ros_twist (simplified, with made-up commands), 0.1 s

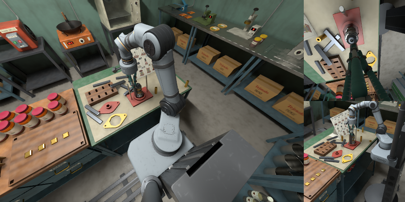R 503 -41 191, 1 0 -100, -88 -48 -1, 20. Base. Camera -1 129 747, 46 -31 -83, -56 -83 0

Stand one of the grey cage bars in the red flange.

twist: {linear: {x: -0.005, y: -0.007, z: -0.010}, angular: {x: 0.03, y: 0.00, z: 0.00}}
gripper: {position: 0.035}
cmd_vel: {linear: {x: 0.000, y: 0.000}, angular: {z: 0.00}}
